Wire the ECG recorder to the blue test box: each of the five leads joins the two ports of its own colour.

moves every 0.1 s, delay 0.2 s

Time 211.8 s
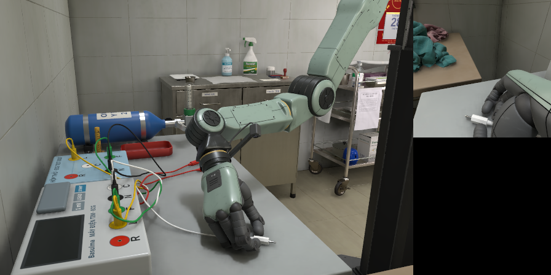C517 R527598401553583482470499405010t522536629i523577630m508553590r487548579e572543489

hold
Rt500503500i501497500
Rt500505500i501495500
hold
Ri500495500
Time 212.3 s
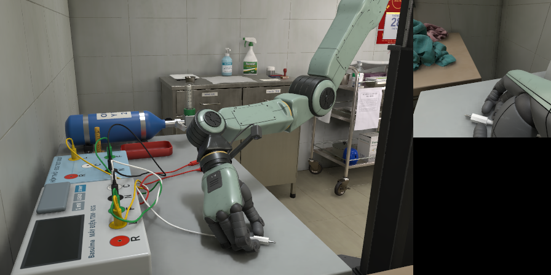C517 R527598401552583482470499405008t523537629i524576630m508553590r487548579e573544489

Ri500495500
Ri500495500
Rt499499500i499500500
Rt500502499i501497499m500500499r500500499
Rt500506497i501493496m500499496r500500497
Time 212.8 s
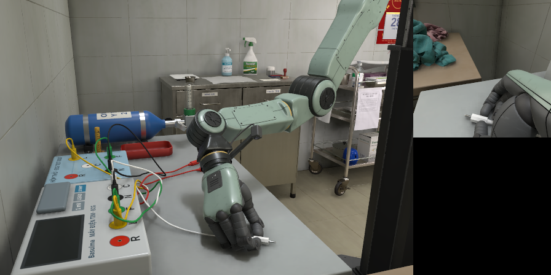C517 R527598401552583482470499405001t523540629i524569631m508553590r487548579e573544489

Rt501509496i502491495r500500496
R501502501i502491496m500500496
R501498501m500500496r500500496
R501492501m500500496
R500485501t501507497i501493496m500500496r500500497
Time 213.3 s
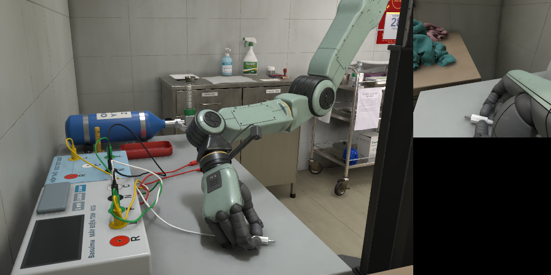C517 R527598401552583483470499405000t523541628i525567630m508552585r486548576e573544489

R500485501t500504498i500496498m500500496r500501497
Rt500504499i500497499m500500496r500501497
Rr500501497
R500500499i500497498m500501498r500501497
Rr500501498
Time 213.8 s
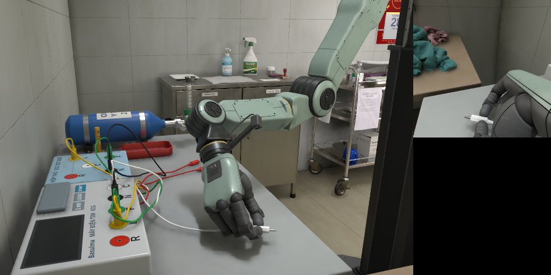C517 R527593401553583483469500405000t522541628i525567631m508552579r486549571e573544490

hold
R500498501t501504498i501495497m500501500r500501500
R499489501t501507497i501493496
R496478502501500501500t501508496i502492496m500501499
R491466506502501505500t501509496i502491496r500501499
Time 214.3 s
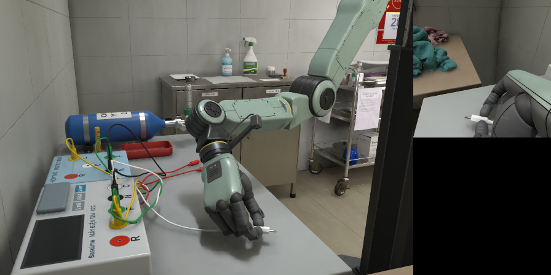C517 R527592401553583483470500405000t522541628i525568630m508553577r486551568e573544490

R487457509503501508500t501510496i502490495
R483455512505501510500t501512495i501489494
R478457514506501512500t502513494i502487493
R474462516506502514500t502515492i503485491
R471466518507502515500t502517491i503484490
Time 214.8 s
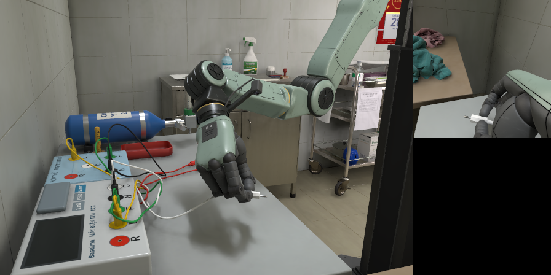C517 R520572406541590487467501405000t522542629i524567631m508554576r486552568e571543490

R469473520507502515500t502519490i503482489m500500499
R467479521507502516500i502482488
R467486521507502516500
R467491521508502516500t503518490
R467494521508502516500
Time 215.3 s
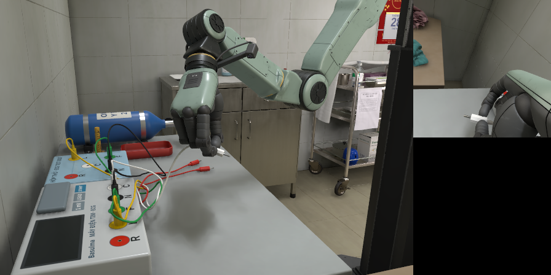C517 R502556417512599497463502407000t522542629i525567631m508554576r486552568e566539489

R467496520507502516500
R468499520507502516500
R469500520507502517500
R469501520507502517500
R469501520507502517500
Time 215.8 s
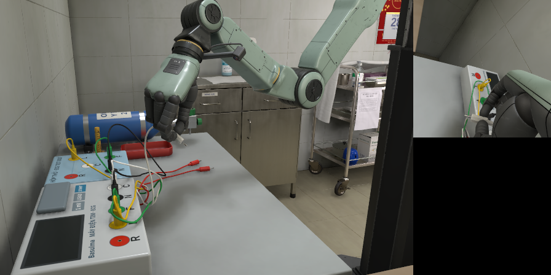C517 R482554430483598511458503409000t522542629i525567631m508554575r486552568e565539490

R468502520507502517500
R468503521507502516500
R467502521507503517500
R466502521507503517500
R465503522507502517500
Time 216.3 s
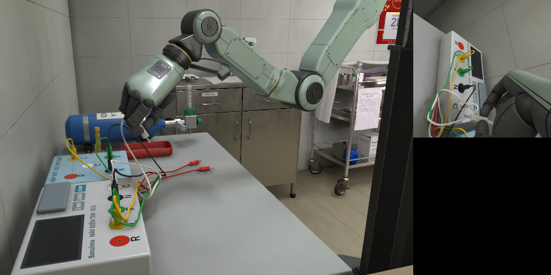C517 R463554442455586525453501411000t522542629i525567631m508554575r486552568e567541493

R463503523507502517500
R461503524507502517500
R461504525506502516500
R462508524506501515500t503519490
R464514522505501513500
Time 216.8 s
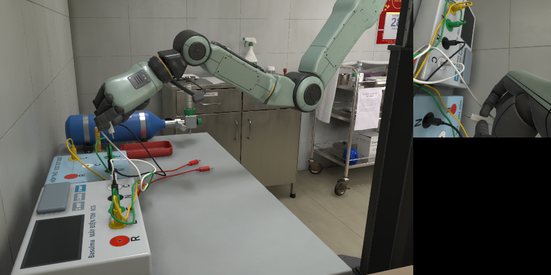C517 R441554456433564538449498414000t522542629i525567631m508554575r486552568e565542497

R474526516504501512500
R486535510504501510500
R496535504503501507500
R500528501501500504500
R501516500t503518491i504483490
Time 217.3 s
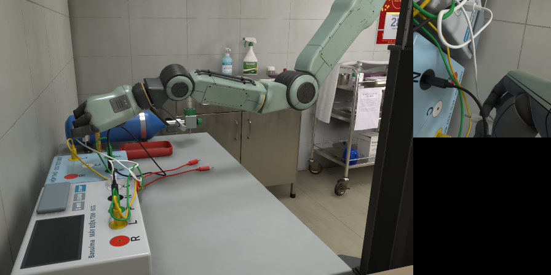C517 R427566465423545545448495415000t522542629i525567631m508554575r486552568e565542499

R501505500500500501500t502513493i503486492m500500499r500500499
R500501500t501509496i502490495
hold
R500500500
Rm500500501
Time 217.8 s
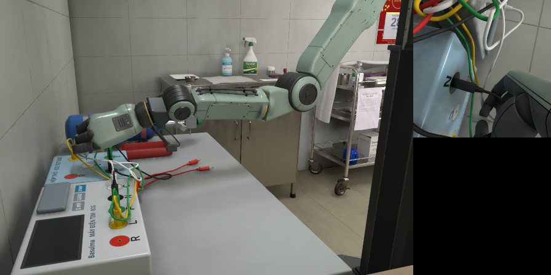C517 R427571465422543545448494415000t522542629i525567631m508554575r486552567e565543500

R500501500
R501505499499500500500
R501509499498500500500
R501509500498500500500
R500506500
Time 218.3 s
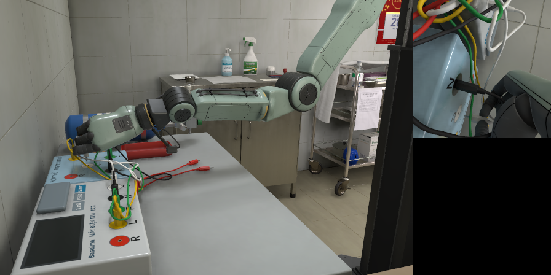C517 R427573465422543545448493415000t522542629i525567631m508554575r486552567e565543500

R500504500
R500502500
R500502500
hold
Rt502511495i502489494r500500501
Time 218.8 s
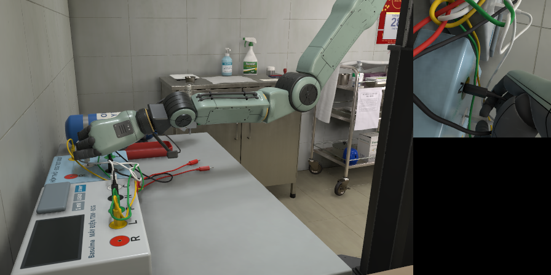C517 R427576465422544544448492415000t522542629i525567631m508554575r486552567e566543500

R499501500t502513494i502488493
R499502500t503514493i503486492
Rt503516492i503484491
R500502500t503518490i503483489
Rt503520489i502481488
hold
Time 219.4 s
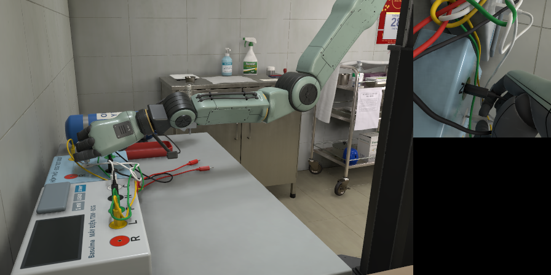C517 R427576465422544544448492415000t522542629i527567632m508554575r486552568e565543500

hold
hold
hold
hold
hold
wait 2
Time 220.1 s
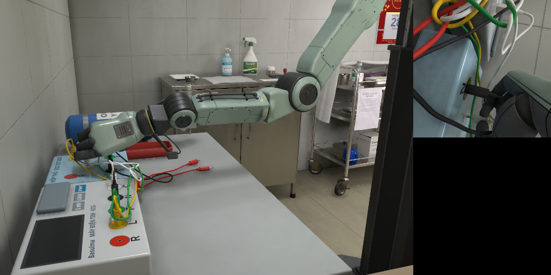C517 R427576465422544544448492415000t521542629i524567631m508554575r486552568e565543500

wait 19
Rt505525485i506476483
R499503500t505526484
R499506500499500499500i506475482
R500508501
R500510501
R501509501500500499500
R502510501500500498500
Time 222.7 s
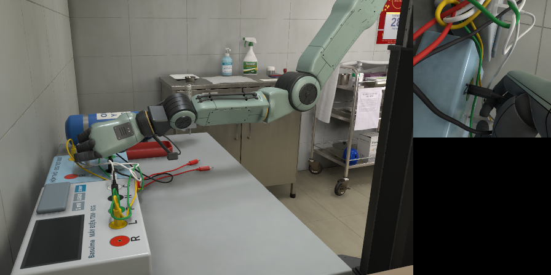C517 R427577465422545544448492415000t521543629i524567632m508554575r486552568e565542500

R501513502
R501514502
R502516502
R501517502
R501514501500500499500
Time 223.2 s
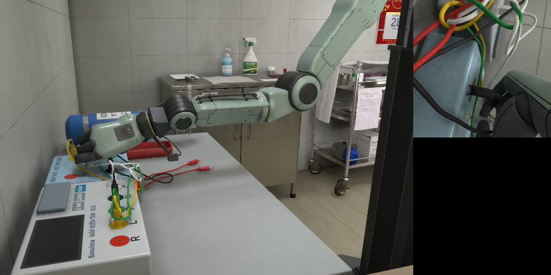C517 R428579465422545543448492415000t519543629i524568632m508554575r486552568e565542500

hold
hold
R500507501t506522487i505477484r500500499
R499501500t505518490i504481488m500500499
R498498500t504514493i503485491
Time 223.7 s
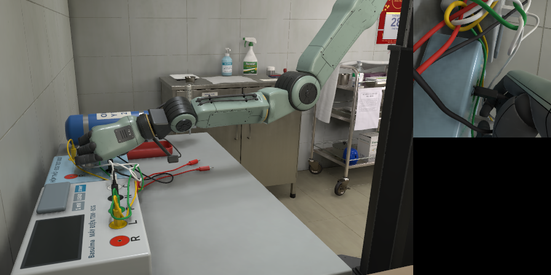C517 R428579465422546543448491415000t519543629i524568632m508554575r486552567e565542500

R499497500t504510496i502489494
R499497500t503509496i501490495
Rt502507497i500493496
Rt501506498i500494497m500500501
Rr500500501
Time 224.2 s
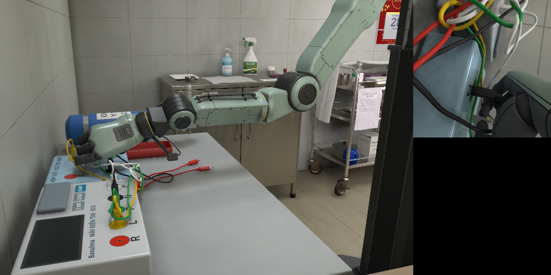C517 R427578465423546543448492415000t521542629i525567632m508554575r486552567e565542500

Rt501506497m500500502
Rt501503498i500498498m500499504r500499504
Rt501498499i500505499m500499507r500499506
Rt501495500i499509499m500498510r500496509
Rt500495500i499509500m500497507r500497508
Rt500495500i499508500m500498505r500499506
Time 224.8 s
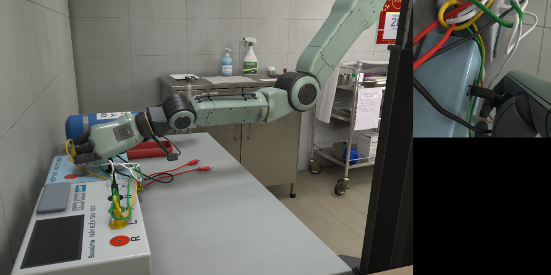C517 R427578465422546543448492415002t522540629i524569631m508553581r486551572e565542500

Rt500497499m500501504r500500503
Rt500498499
R502500500
R506498497
R511494494
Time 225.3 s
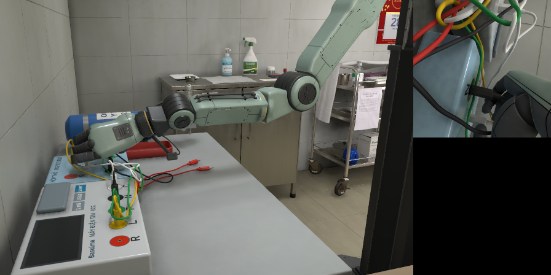C517 R427578465422546543448492415011t522535628i523579631m508552589r486548579e565543500

R515486492t500500501i500499500
R515480491t500501501i500498500
R509485495
Rt500501500
hold
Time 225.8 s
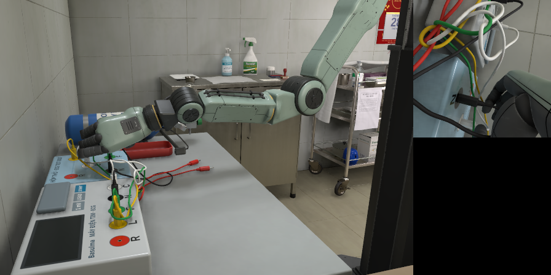C517 R434571461422546543448492415011t522535629i523578631m508552589r486548579e570546500

hold
hold
R503488501
R506477503500500499500
R516474507500499497500
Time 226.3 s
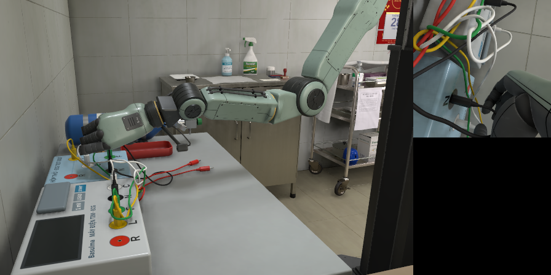C517 R434570461422546543448492415010t522536629i523577631m508552589r486548579e571546500

R527475512500497495500
R538483516500496493500
R545492519500495491500
R548498520500495490500
R548499521500494489500
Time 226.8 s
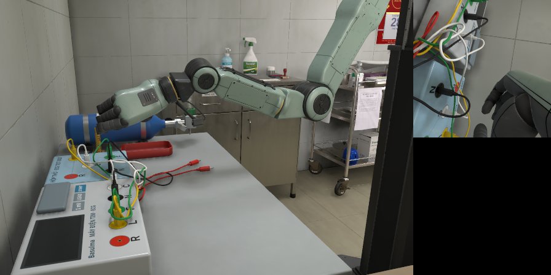C517 R448559467424553539452496412010t522536629i523577631m508552589r486548579e581553506

R548500521500494488500
R548500520500493487500
R549499520500493486500
R548499520500493486500
R548501520500493485500
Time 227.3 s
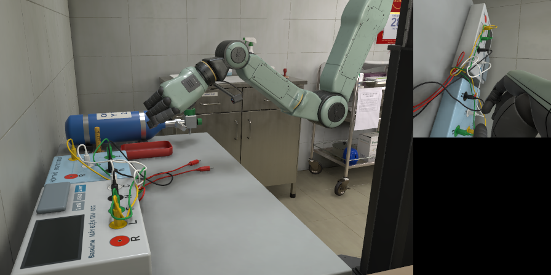C517 R476558477432568528465504406010t522536629i523577631m508552589r486548579e593559514

R548503520500493485500
R548505520500493485500
R548508519500492485500
R547512518500492485500
R545517518500493485500
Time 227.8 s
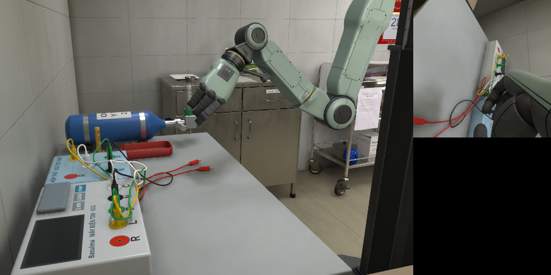C517 R504560487448583519481510402010t522536629i523577631m508552589r486548579e601561520

R543522518500493486500
R541527517500494486500
R538533515500494487500
R534538513500494488500
R530542512501495490500
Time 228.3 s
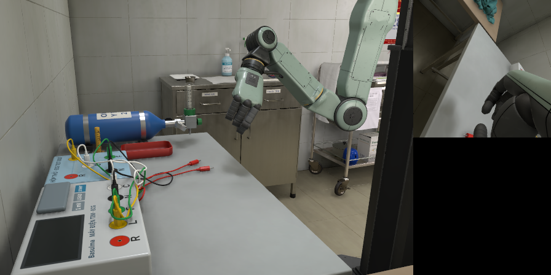C517 R529572496467594512498512401010t522536629i523577631m508552589r486548579e614563523

R525543510501496491500
R519537507500497494500
R513528505500498496500
R506515503
R501504501
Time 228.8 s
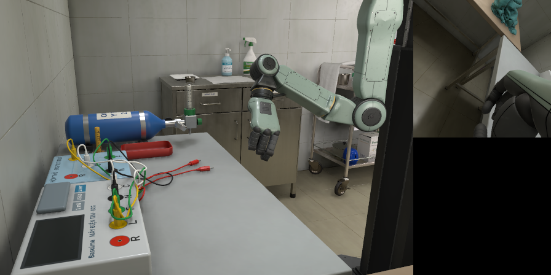C517 R543593501481598509509511401010t522536629i523577631m508552589r486548579e627563523

R500500500
hold
hold
R500497500
R500491500e500492500
R500485500e501484500
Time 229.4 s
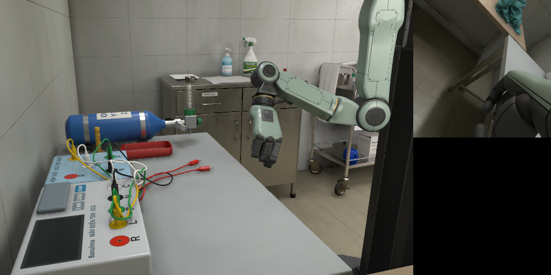C517 R544596501482598510509511401010t522536629i523577631m508552589r486548579e628563523

R500481500e501480500
R500477500e499480500
R500474500e498480500
R499477500e499480500
R500480500e500480500
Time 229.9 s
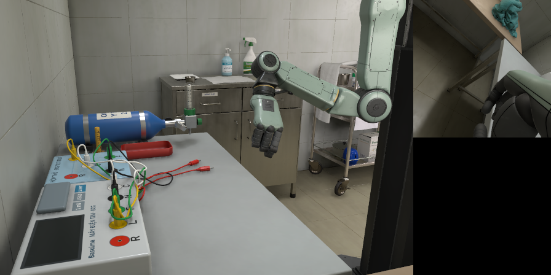C517 R544585501482598510509511401010t522536629i523577631m508552589r486548579e627553523

R500481500e501480500
R500480500e501480500
R500481500e501480500
R500481500e501480500
R500480500e501480500
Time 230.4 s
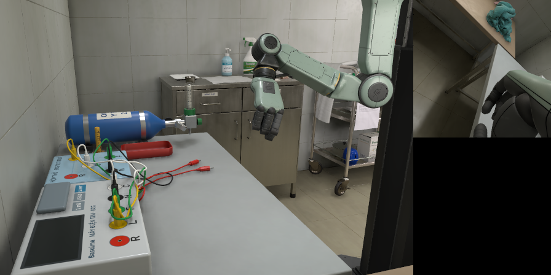C517 R544573501482598510509511401010t522536629i523577631m508552589r486548579e627542523

R500480500e500480500
R500480500e501480500
R500480500e501480500
R500480500e501480500
R500480500e500480500
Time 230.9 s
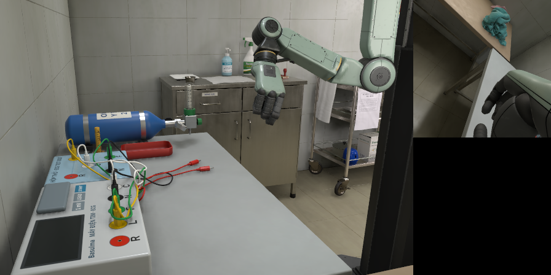C517 R544562501482598510509511401010t522536629i523577631m508552589r486548579e627530523

R500480500e500480500
R500483500e501480500
R500487500e503480500
R500493500e502488500
hold
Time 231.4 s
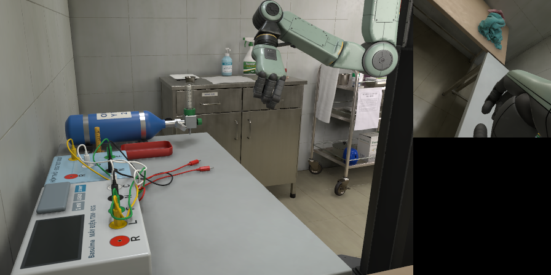C517 R544552501482598510509511401010t522536629i523577631m508552589r486548579e628519523

hold
hold
hold
B502500500
B511500500
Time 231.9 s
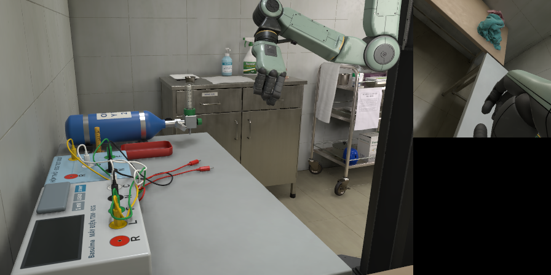C517 R544551501482598510509511401010t522536629i523577631m508552589r486548579e628518523

B524500500
B536500500
B545500500
B551500500
B553500500
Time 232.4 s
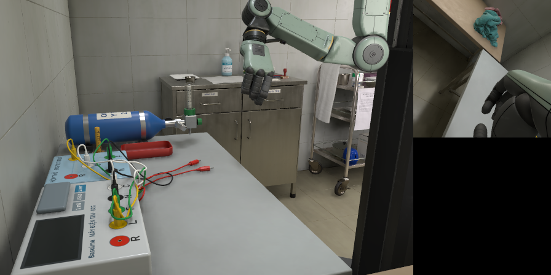C517 R530551499482598510509511401010t522536629i523577631m508552589r486548579e613518521

B550500500
B544500500
B535500500
B524500500
B511500500
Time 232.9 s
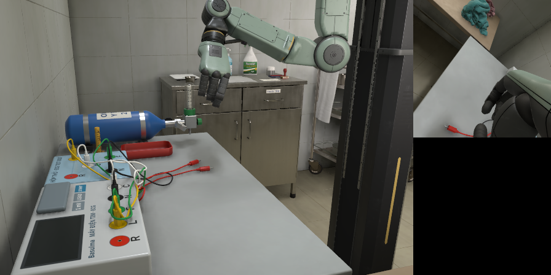C517 R504551495483598510509511401010t522536629i523577631m508552589r486548579e588518517

hold
hold
hold
hold
hold
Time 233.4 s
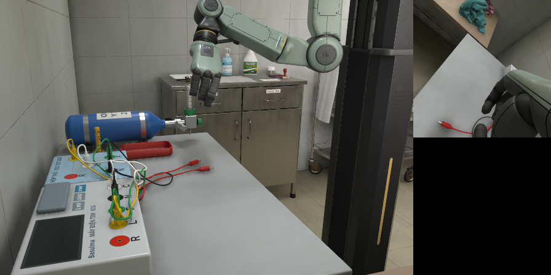C517 R502551495482598510509511401010t522536629i523577631m508552589r486548579e585518517

R499500500
hold
hold
hold
R499512500
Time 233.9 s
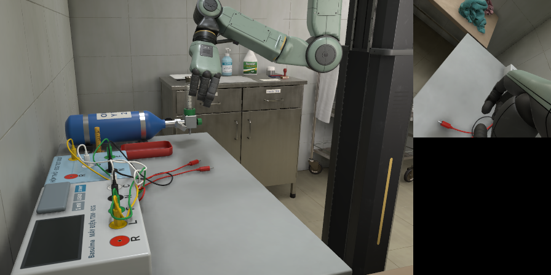C517 R502551495482598510509511401010t522536629i523577631m508552589r486548579e585518517

R499524500500500498500
R499529500500500491500
R497529500500500484500
R495528500500500482500
R495525500499500482500
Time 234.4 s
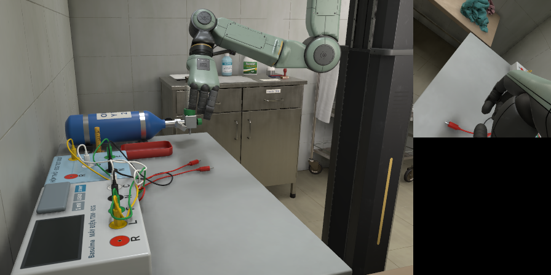C517 R502563495495599510511510401010t522536629i523577631m508552589r486548579e580518517

R496523500499500482500
R497522500500500482500
R497521499500500482500
R496520499500500484500
R496520500500501486500
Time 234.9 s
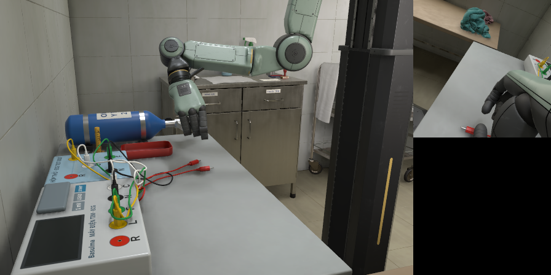C517 R501576495531595509514505401010t522536629i523577631m508552589r486548579e560517517

R497520500499501487500
R498519500499500489500
R498518500500500491500
R499517500500500494500
R499515500500500497500
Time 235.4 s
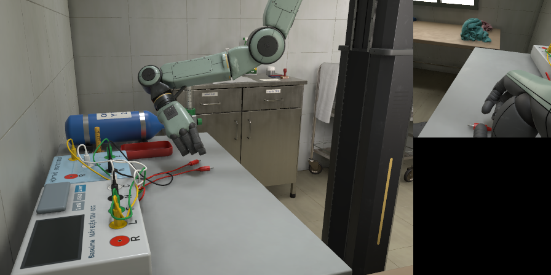C517 R500587495553584508514500401010t522536629i523577631m508552589r486548579e542511518

R500509500
hold
hold
hold
R501505493500501500500
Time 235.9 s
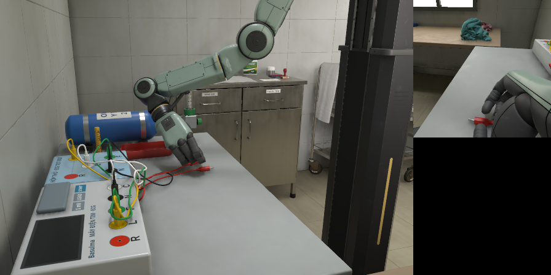C517 R500591495555583508514500401010t522536629i523577631m508552589r486548579e538509518

R502511487500503500500
R502514490
R501514497
R500512500
R500509501
